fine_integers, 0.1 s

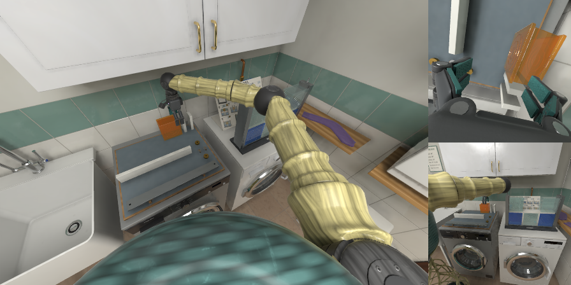R 851 119 1039, 2 4 -100, 93 37 3, 105. Base. Head -8 48. Camera 129 -12 1596, 66 -9 -75, -14 -99 0
85072,11872,103862,-17632,-25907,-597,10490,0,0,0,-1409,8412

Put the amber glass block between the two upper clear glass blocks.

87978,15796,103933,-17706,-25958,-249,10491,1,1,1,-1410,8400
